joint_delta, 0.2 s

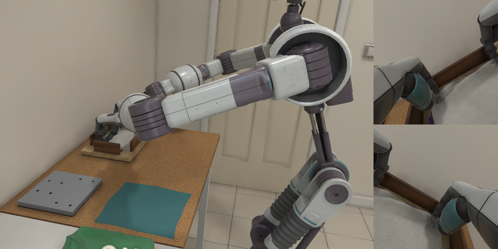R joints 81 52 -85 97 17 -44 77, 826 -253 55, 29 5 -96, 96 -1 29, 0, tips 22 49 151, 25 71 153, 9 55 79. L joints 90 23 -97 89 15 -63 91, 826 -60 53, 28 -5 -96, -96 1 -28, 0, tips 22 -48 152, 25 -68 153, 9 -56 79. Torso joints 503. Base. Camera 209 1259 697, 17 -92 -36, -98 -20 6

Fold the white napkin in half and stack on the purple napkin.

R500500500500500500500534t499469502i497528501m500499508 L500500500500500500500509t500512502i499488502m500500508 B500500500
